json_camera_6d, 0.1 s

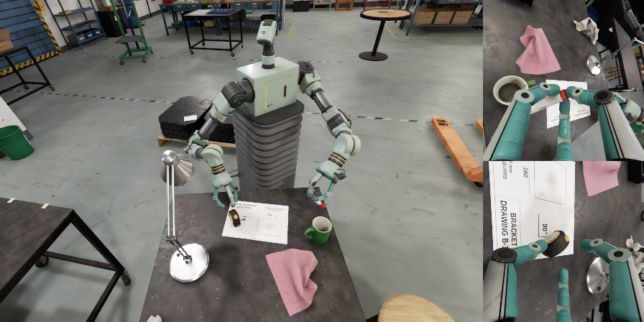R -52 193 1084, 32 94 11, -61 30 -73, 59, tips 0 -37 146, 32 19 146, -33 19 147. L 278 135 921, -56 83 6, -65 -38 -66, 14, tips 0 13 145, 15 -6 146, -14 -6 146. Camera 1819, -6 -75 -66
{"right": {"position": [-0.052, 0.193, 1.084], "rotation": [0.720, -0.170, -0.673, -0.614, 0.296, -0.732], "gripper": 0.059, "thumb": [0.000, -0.037, 0.146], "index": [0.032, 0.019, 0.146], "middle": [-0.033, 0.019, 0.147]}, "left": {"position": [0.278, 0.135, 0.921], "rotation": [0.524, 0.405, -0.750, -0.646, -0.385, -0.659], "gripper": 0.014, "thumb": [0.000, 0.013, 0.145], "index": [0.015, -0.006, 0.146], "middle": [-0.014, -0.006, 0.146]}}

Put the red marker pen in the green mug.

{"right": {"position": [-0.052, 0.193, 1.084], "rotation": [0.720, -0.170, -0.672, -0.613, 0.296, -0.732], "gripper": 0.059, "thumb": [0.000, -0.037, 0.146], "index": [0.033, 0.019, 0.146], "middle": [-0.033, 0.019, 0.147]}, "left": {"position": [0.289, 0.162, 0.892], "rotation": [0.676, 0.383, -0.630, -0.490, -0.405, -0.772], "gripper": 0.000, "thumb": [0.000, 0.013, 0.145], "index": [0.009, -0.005, 0.143], "middle": [-0.009, -0.005, 0.143]}}
